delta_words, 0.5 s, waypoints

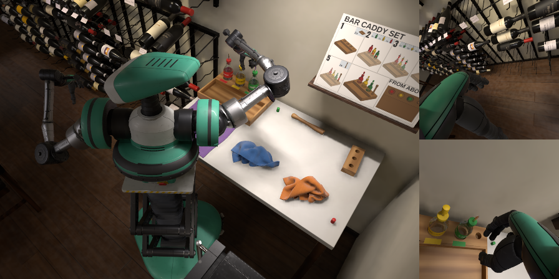R 184 914 1249, -2 100 1, 89 1 46, 29, tips 15 25 124, 23 69 125, 6 69 125, -10 40 66, -22 39 60. L -659 966 1109, 0 100 0, -3 0 -100, 96, tips 15 12 123, 21 -106 124, 4 -106 125, -13 -107 122, -28 -104 102. Base. Camera 1169, -1 77 64, 100 1 0

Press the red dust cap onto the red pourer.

R right 50 down 14 near 86 tipnear 1 cw 5 close 1t500500500i501500500m500500500r500500500l500500500 L right 0 B500500500
